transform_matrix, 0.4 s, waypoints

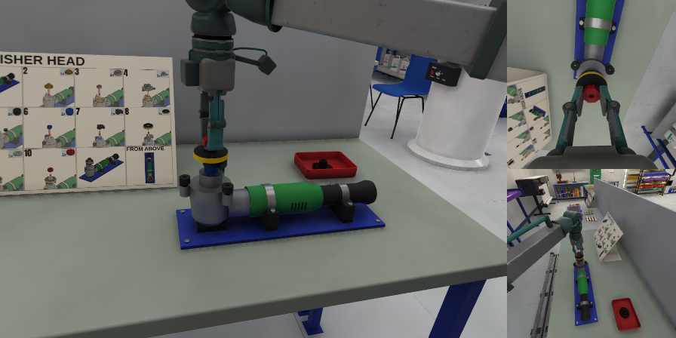R 762 -562 185, 0 0 -100, -18 98 0, 27. Base. Camera 846 -4 403, -25 -86 -44, -97 25 7
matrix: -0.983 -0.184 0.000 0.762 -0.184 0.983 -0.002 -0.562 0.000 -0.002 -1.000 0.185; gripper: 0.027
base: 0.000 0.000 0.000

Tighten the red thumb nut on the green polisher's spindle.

matrix: -0.906 0.422 -0.001 0.762 0.422 0.906 -0.002 -0.562 0.000 -0.002 -1.000 0.185; gripper: 0.037
